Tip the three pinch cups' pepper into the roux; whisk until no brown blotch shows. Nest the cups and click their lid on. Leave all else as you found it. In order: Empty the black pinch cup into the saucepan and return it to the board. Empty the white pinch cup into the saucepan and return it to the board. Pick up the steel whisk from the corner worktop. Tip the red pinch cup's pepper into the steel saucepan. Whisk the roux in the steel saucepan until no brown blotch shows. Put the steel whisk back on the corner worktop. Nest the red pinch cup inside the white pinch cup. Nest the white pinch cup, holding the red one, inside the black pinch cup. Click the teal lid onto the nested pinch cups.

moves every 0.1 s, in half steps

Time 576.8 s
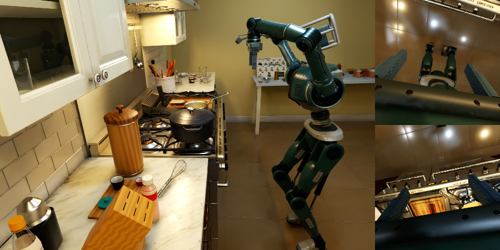C522 R607563680501600500490500401110e663534724 L588561599499600500509500600110e635525543

R500462500e500458502 L500462500e500458498
R500466500e500460504 L500468500e500458496
R500478500e500470504 L500478500e500468496
R500488500e500484502 L500488500e500484498
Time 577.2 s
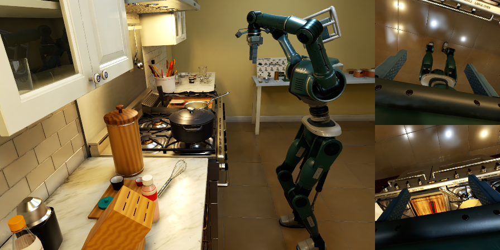C522 R607557680501600500490500401110e663526724 L588554599499600500509500600110e635517543

hold
hold
hold
hold
R498496494492516499500 L507490493494482504500
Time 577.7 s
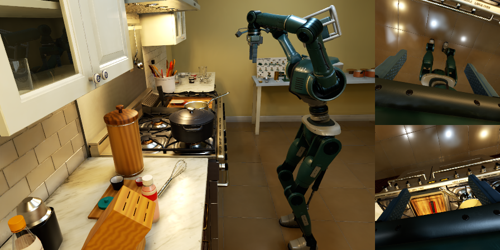C522 R607556680501600500490500401110e663526724 L588554599500600500509500600110e635517543

R495492488480536498495e495514512 L515482487489462509495e516490503
R492486481468560497500e498520520 L524472480483440513500e526484504
R486482473460576497493e500526528 L530466475480426520495e533482507
R481482467455584496500e501534534 L527464468480418526500e535480507
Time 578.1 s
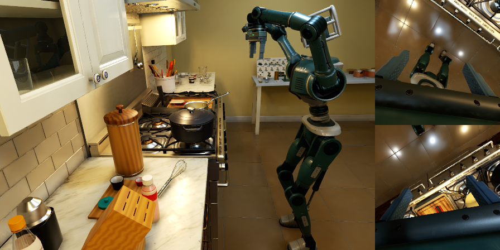C522 R605554676499598480454482413102e662529728 L592549595492599488471510595101e640514544

R479484466453586496497e503538536 L523466464483416532497e537484505
R475486466455586496500e507540536 L515472463485418535500e532486501
R473486464455586496497e513536533 L509476461487422541496e530488498
R473488466455582496500e512532529 L501480458494426545500e523494488
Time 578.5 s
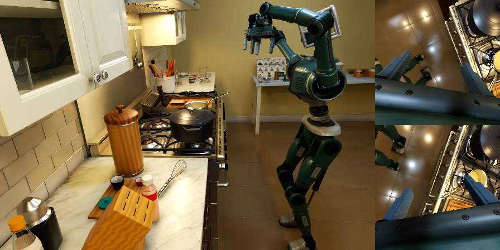C522 R600551669481588456413464466096e663537735 L596543587481593469421504561094e647511544

R471490466458578497500e516526523 L496484454498426550497e523496484
R471492468460574497500e511522517 L490488455500428554500e520500480
R474494472462570497496e509514511 L486492453505430560496e514502475
R476498476466564497500e505510508 L478500454509436563500e505510465
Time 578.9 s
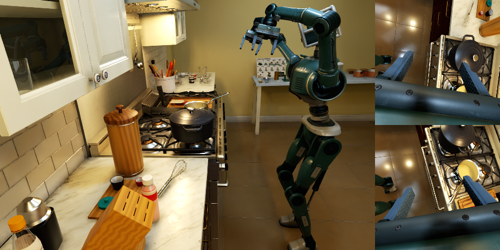C522 R595549663456574449410464525092e666541739 L594540577466583455406470515087e651511540

R476500476468560497500e502502502 L474506454515440565497e503512464
R476504478468558497500e496498498 L470514456520444567500e495518458
R476504480470556496496e493492493 L466518459526446570496e490520457
R478506480472554496500e491484489 L461524461530452570500e482526453
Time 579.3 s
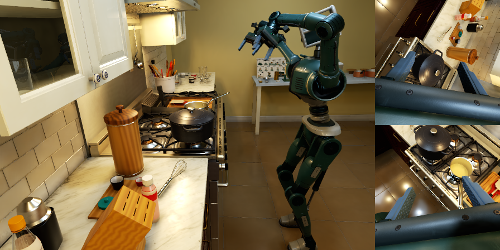C522 R590550658438565456429476566088e665541739 L589543568450568447433430474080e650514531

R478506480472552496500e487482483 L459530463532458568497e480530455
R478508480474550498500e486476479 L459536467535464565500e476534456
R478514478474548498494e486468471 L458538471537468563500e470540456
R473524470478540498500e481460461 L456542474541472563500
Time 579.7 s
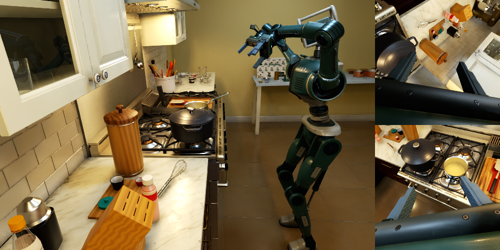C522 R585552654425559470457492590083e663536734 L580550561435553446482420443077e645521522

R468538458482530497494 L456546478543478559500
R462558449490518499500 L456550482543482557500e471542464
R459576441 L456552484545484555497e459554465
R459594443 L455556486546486552500
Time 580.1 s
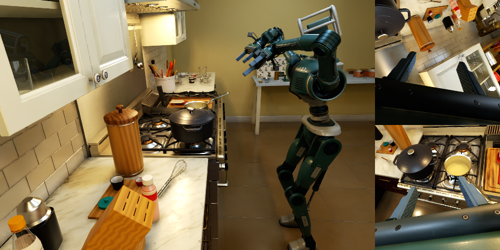C522 R578563643422557477471499596077e654529724 L571560557422539451521442421075e639530514

R466600453 L457558490546488550500
R477606462e437512461 L457562493548492548500
R481606469e439520463 L458566497548494546500
R486588479e448524474 L464556497541496539500
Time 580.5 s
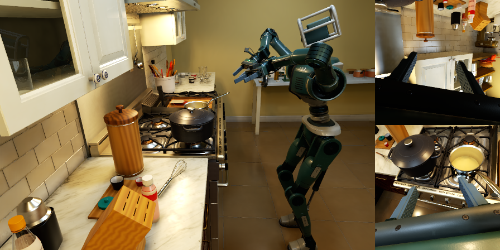C522 R572585635422558477471499596077e640531715 L562573555414526456540482410074e631540510

R489564487e460522483 L474540498530498528500
R496532494 L488518499517500515500
L498506500
R502500502
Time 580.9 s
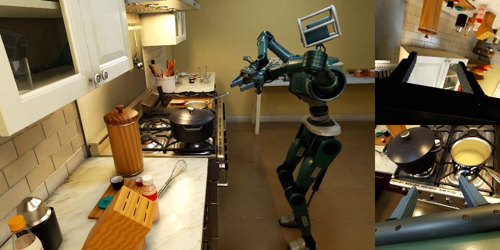C522 R571594633422557476471500596077e635534713 L558579555411521459542500409074e628545509

R500500502
hold
B501501500
B503504501
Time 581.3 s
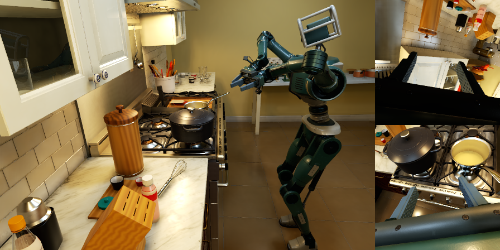C522 R571594633422557476471500596077e635534713 L558579555411521459542500409074e628545509

B506507502
B508511503
B510513504
B512516504
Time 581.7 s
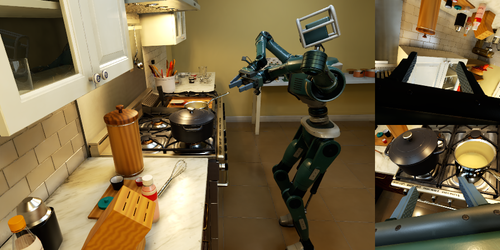C522 R567594628422557476470500595077e631534709 L555579550411521459542500409074e626545505

B515519505
B517522506
B519524507
B521526507
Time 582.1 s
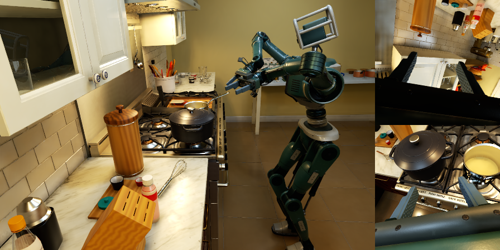C522 R560594618422557475469500595077e622534700 L549578540412521457544500410074e620545496

B522529507
B524531508
R500500498 B525533509
B527535510
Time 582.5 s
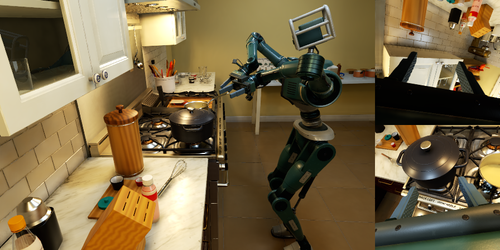C522 R549594604423557473466500594077e609534686 L540578525413521455546500411074e612545483

B528536510
B529538510
B530539510
B531540511
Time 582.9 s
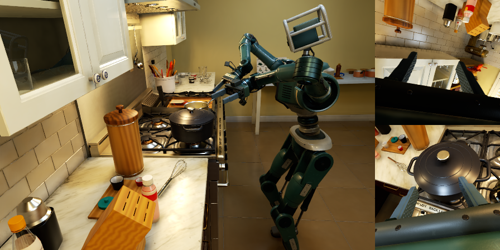C522 R536594585424557471464500593077e593534669 L529578506415521453549500413074e602545466

B531540511
B532542511
B532542511
B532542512
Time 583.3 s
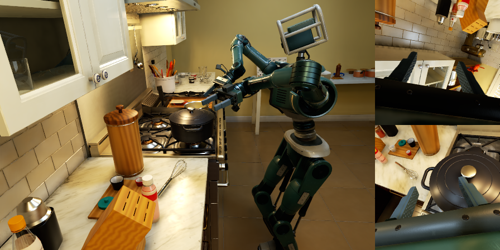C522 R522594564425557468461500592077e577534650 L518578485416521450551500414074e593545447

B532542512
B532542511
B532541511
B531540511
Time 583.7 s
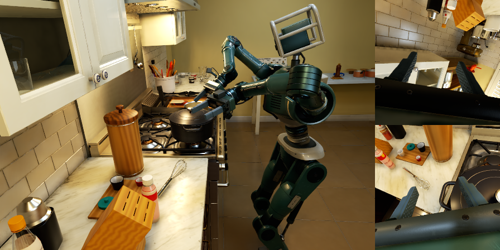C522 R509594542426558466458500591077e561534630 L507579463418521447554500416074e583545428

B530539511
B529538510
B529537510
B528536509
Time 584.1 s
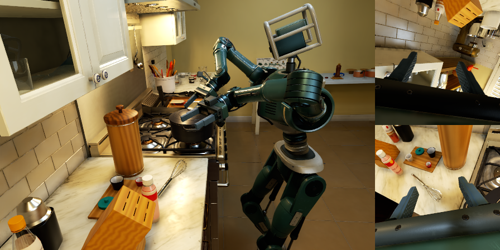C522 R498594522427558463455499589077e547534612 L499579443419521445557500418074e575545410

B526534509
B524532509
B523529508
B521527507
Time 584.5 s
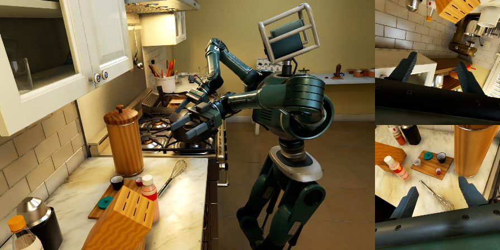C522 R489594505428558462453499588077e536534595 L491578426421521443559500419074e569545394

B519525507
B517523506
B515520505
B513517505
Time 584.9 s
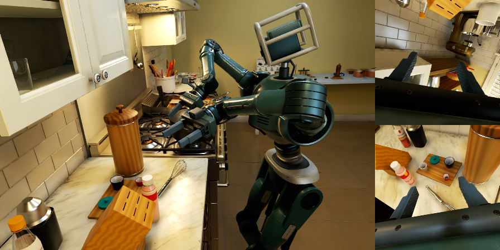C522 R483594492428558460451499587077e528534584 L487579413422521441560500420074e565545383

B511514504
B509511503
B507508502
B504505502
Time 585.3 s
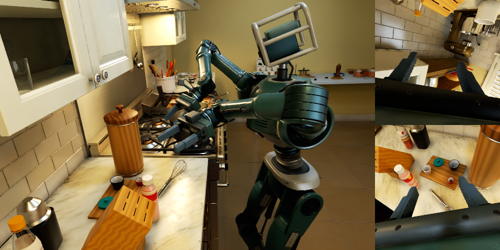C522 R479594486429558460450499587077e524534578 L484579407423521440561500421074e563545378

hold
hold
hold
hold
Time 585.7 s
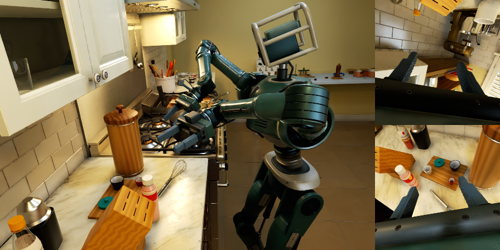C522 R479594485429557459450500587077e523534577 L484578406423521440561500421074e563545377

hold
hold
hold
R478504496500508500500 L469520511513494487496
R451510490500518500500 L437544519524488472493
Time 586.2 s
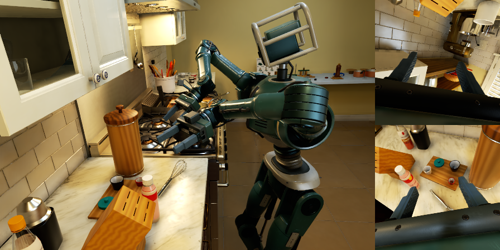C522 R478594485428557461452499588077e523535576 L482580407424525440562501422071e561545378

R420526484500528500500e469512436 L424566522527486468500
R406540480500532500500e462522423 L433576520524488472500
R406552478500534500500e457536417 L445582519522490474500
R408562480498532500500e457546419 L453580516520490478500
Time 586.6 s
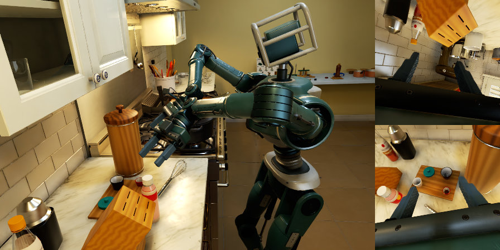C522 R460601481422558477471499596077e515539561 L468594411438550440570500428067e547547387

R410574483498530500500e459556421 L469554511513494487500
R414578483500528500500e464564423 L488520505
R424580482500528500500e470572424
R428584484500526502500e476578424
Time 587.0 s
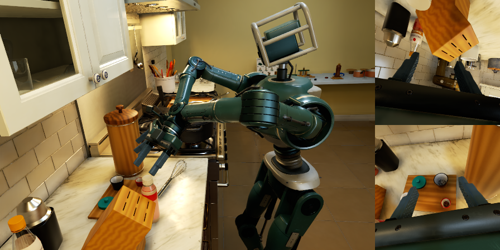C522 R443617477419558494492500600077e508552545 L464601412443557441572500430067e542550389

R431590486498526502500e482586425
R433590487498524500500
R447574488500520500500e495590444
R463554493500514500500e499574464
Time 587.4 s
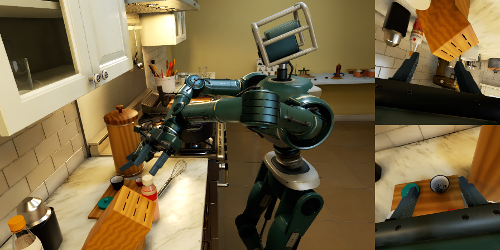C522 R429634474419558507509500600077e505570531 L464601412443557441571500430067e543550389

R482530497e499544482 L500500500
Re498518496
hold
hold
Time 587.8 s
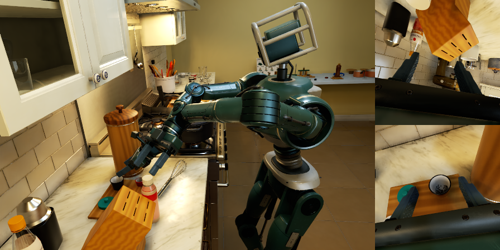C522 R427638474419558510512500599077e505576529 L464601412442557441571500430067e542550389

R488518501500500500497
R476536504
R472546504500500500497
R472540502
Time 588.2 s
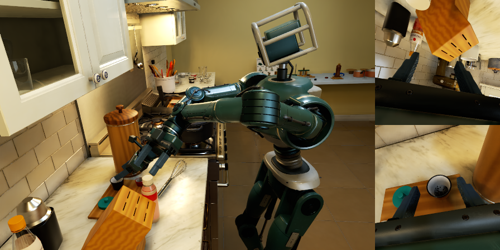C522 R423644475419558510512500599071e505582527 L464601412442557441571500430067e542550389

R476538502e507548487
R478534504e507546487
R486524501e507530491
R490512501
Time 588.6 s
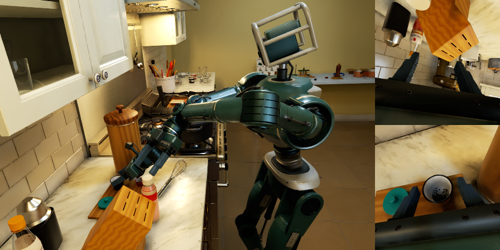C522 R419651475419558510512500599071e507590524 L464601412442557441571500430067e542550389

R496504500
hold
hold
R500500500500500500497
